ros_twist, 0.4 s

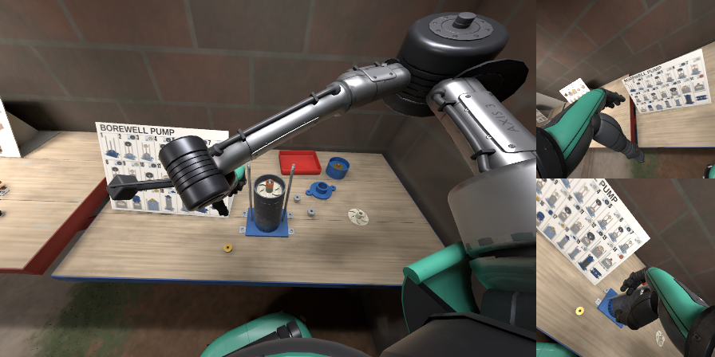R 387 -33 974, -1 -9 -100, 98 -22 1, 36, tips 15 21 124, 23 72 125, 6 72 125, -10 40 66, -21 39 59. L 426 247 1210, 0 0 -100, -100 0 0, 96, tips 15 12 123, 21 -106 124, 4 -106 125, -13 -107 122, -28 -104 102. Base. Head -20 40. Camera 129 -29 1308, 64 -26 -72, -34 -94 4

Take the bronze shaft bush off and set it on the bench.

right_twist: {linear: {x: 0.060, y: -0.170, z: 0.166}, angular: {x: -0.01, y: 0.02, z: -0.21}}
right_gripper: {position: 0.036}
right_thumb: {thumb_x: 0.000, thumb_y: 0.000, thumb_z: 0.000}
right_index: {index_x: 0.000, index_y: 0.000, index_z: 0.000}
right_middle: {middle_x: 0.000, middle_y: 0.000, middle_z: 0.000}
right_ring: {ring_x: 0.000, ring_y: 0.000, ring_z: 0.000}
right_little: {little_x: 0.000, little_y: 0.000, little_z: 0.000}
left_twist: {linear: {x: 0.000, y: 0.000, z: 0.000}, angular: {x: 0.00, y: 0.00, z: 0.00}}
left_gripper: {position: 0.096}
left_thumb: {thumb_x: 0.000, thumb_y: 0.000, thumb_z: 0.000}
left_index: {index_x: 0.000, index_y: 0.000, index_z: 0.000}
left_middle: {middle_x: 0.000, middle_y: 0.000, middle_z: 0.000}
left_ring: {ring_x: 0.000, ring_y: 0.000, ring_z: 0.000}
left_little: {little_x: 0.000, little_y: 0.000, little_z: 0.000}
cmd_vel: {linear: {x: 0.000, y: 0.000}, angular: {z: 0.000}}
head: {pan: 0.00, tilt: 0.00}
